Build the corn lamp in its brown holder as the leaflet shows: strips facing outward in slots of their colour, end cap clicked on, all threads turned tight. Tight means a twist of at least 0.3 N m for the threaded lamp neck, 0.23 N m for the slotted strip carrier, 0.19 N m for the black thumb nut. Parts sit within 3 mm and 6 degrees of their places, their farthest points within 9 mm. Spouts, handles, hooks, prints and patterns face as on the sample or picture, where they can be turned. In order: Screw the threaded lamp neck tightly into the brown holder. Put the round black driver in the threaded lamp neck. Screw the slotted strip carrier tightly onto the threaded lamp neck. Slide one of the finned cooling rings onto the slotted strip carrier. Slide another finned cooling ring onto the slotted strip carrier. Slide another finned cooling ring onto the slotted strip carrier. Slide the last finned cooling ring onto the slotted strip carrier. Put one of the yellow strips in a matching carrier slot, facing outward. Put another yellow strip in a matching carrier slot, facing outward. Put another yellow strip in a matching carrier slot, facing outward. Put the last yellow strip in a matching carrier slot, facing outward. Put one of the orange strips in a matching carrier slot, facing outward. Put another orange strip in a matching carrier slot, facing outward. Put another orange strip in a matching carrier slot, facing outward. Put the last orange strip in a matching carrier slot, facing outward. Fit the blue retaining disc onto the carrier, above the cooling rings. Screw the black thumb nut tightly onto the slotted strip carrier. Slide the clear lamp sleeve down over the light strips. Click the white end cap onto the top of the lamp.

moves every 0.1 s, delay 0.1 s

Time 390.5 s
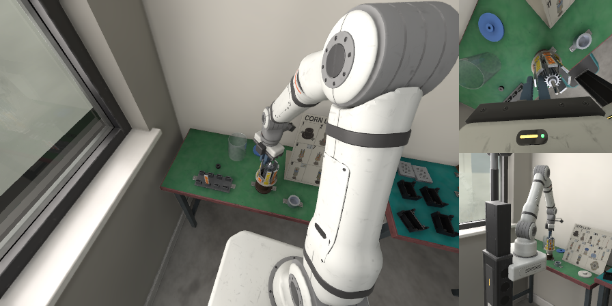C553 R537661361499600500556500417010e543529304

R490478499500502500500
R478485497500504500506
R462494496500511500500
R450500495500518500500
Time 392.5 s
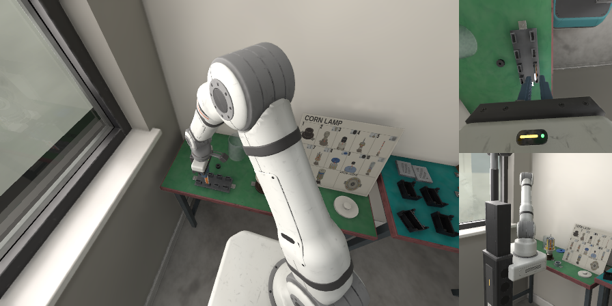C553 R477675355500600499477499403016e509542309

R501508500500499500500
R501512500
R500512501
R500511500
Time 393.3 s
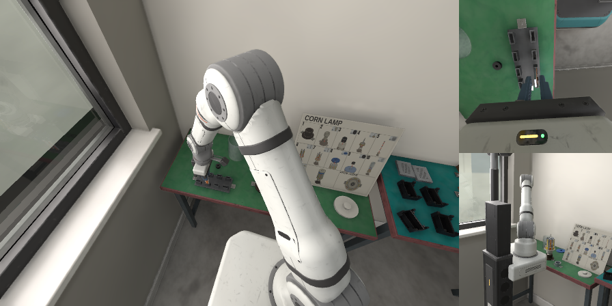C553 R478681355500600499478499403016e507545313

R500500499500500500484
R500500500
hold
hold
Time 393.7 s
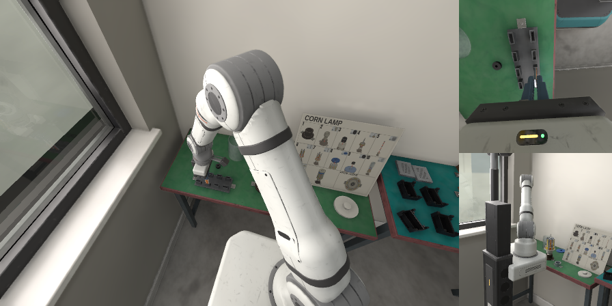C553 R478682355500600499478499403005e507545313

hold
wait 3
R500487500
R501474499
R507460497501503500500
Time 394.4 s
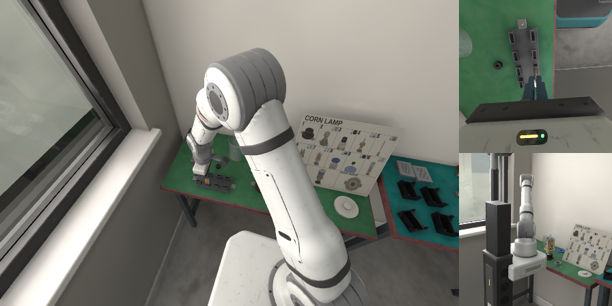C553 R478679355500600499478499403004e508545312

R515455494500507500500
R527457490500513500500
R539465487500517500500
R547473486500520500500
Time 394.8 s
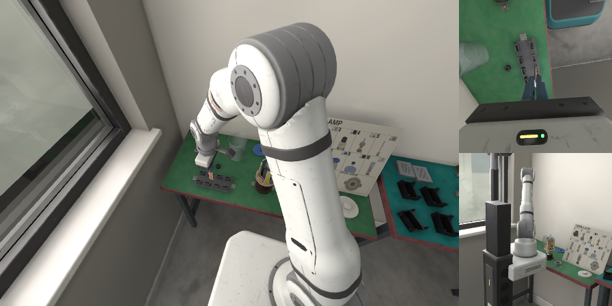C553 R486662352500600500465500406004e516534302

R550478488500521499500
R553483491500521499500
R554486494500521499500
R555489498499521500500
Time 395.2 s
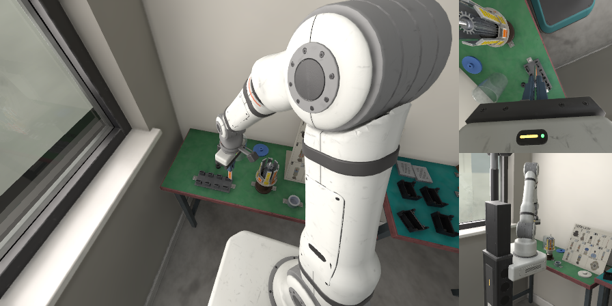C553 R506653347500600501440500420004e530525293

R555491501499520499500
R553496504500518499500
R548499506501515499500
R535506506500509499500
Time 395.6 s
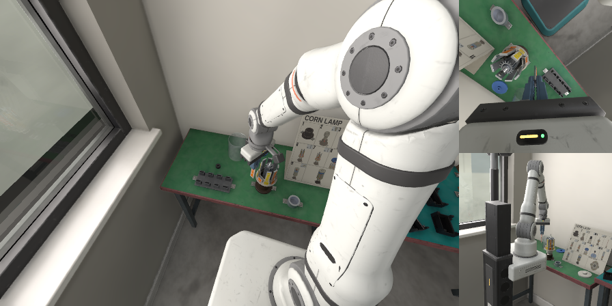C553 R528650348500600500421500439004e540522288

R520510505
R507508503
R502503501
hold
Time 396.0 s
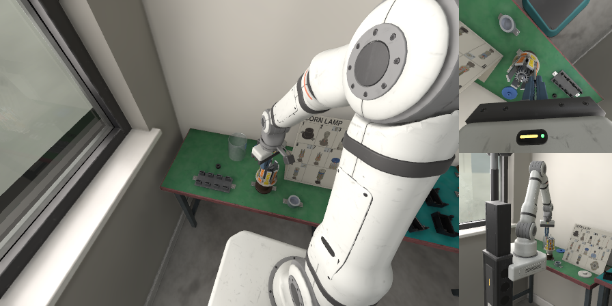C553 R535653349501600500417500443004e543522291

hold
R499502500
R499505500
R500510500
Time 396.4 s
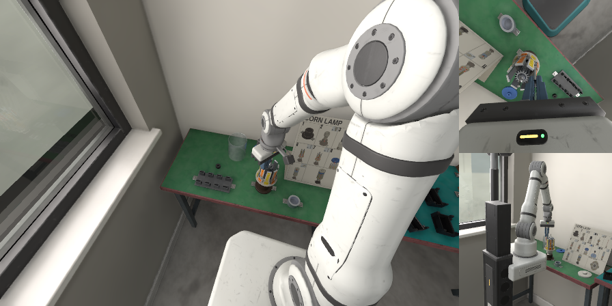C553 R535654349501600500418501443004e543522291

R500514500
R500516500
R500514500
R500508499
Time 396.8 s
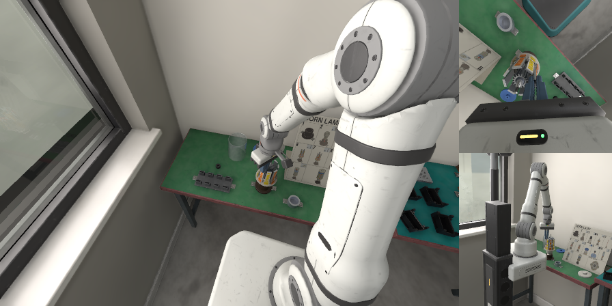C553 R535659349501600500418500443004e542524295

hold
R500501500
hold
hold
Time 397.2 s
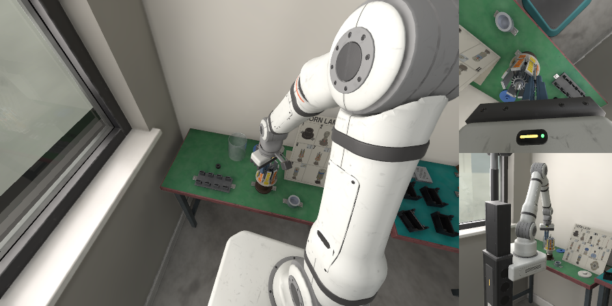C553 R535660349501600500418501443004e542525297

hold
hold
R500501500501501500510
R500501500501501500506
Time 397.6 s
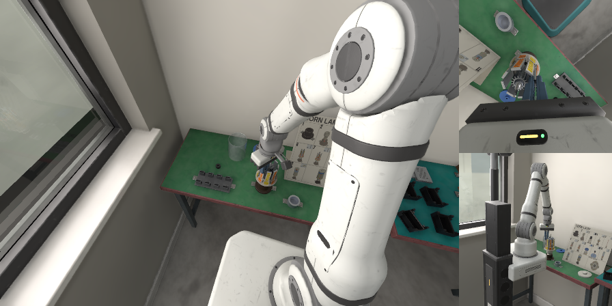C553 R535660349501600500418500443004e542525297

R500501500500500500500
hold
hold
hold
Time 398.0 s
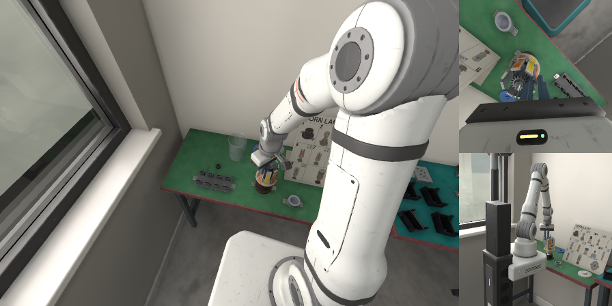C553 R535661349501600500417501444010e542525297

hold
hold
hold
hold
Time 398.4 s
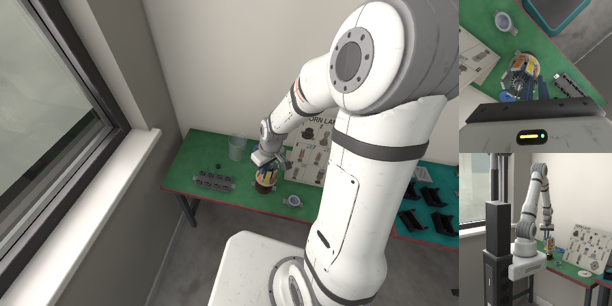C553 R535661349501600500417501444010e542525297

hold
hold
hold
hold
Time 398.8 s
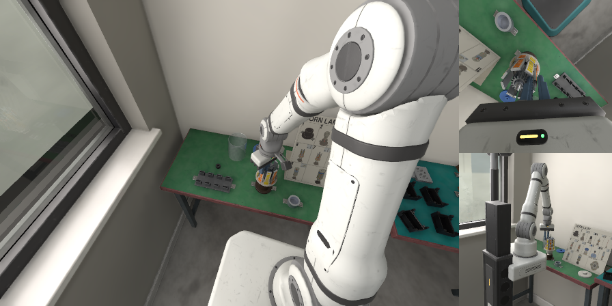C553 R535661349501600500417501444010e542525297

hold
hold
hold
hold
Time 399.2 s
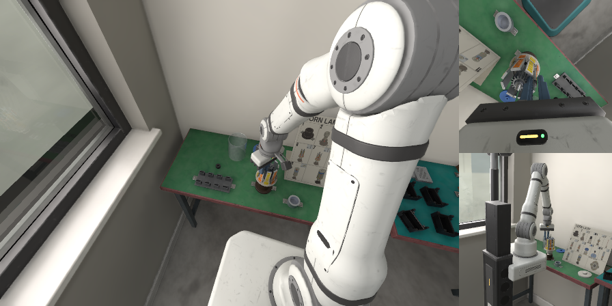C553 R535661349501600500417501444010e542525297

hold
R500487500500500500529
R500474500
R500460500
